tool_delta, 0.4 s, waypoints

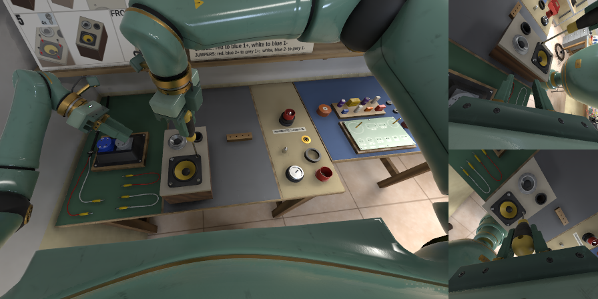R -90 320 257, 0 100 0, 31 0 95, 31. L -299 411 295, 72 67 -19, 27 -52 -81, 40. Base. Head -5 59. Camera 597, 0 86 51, 100 0 0

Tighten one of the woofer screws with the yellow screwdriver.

R498502502500500607469 L500500500 B500500500
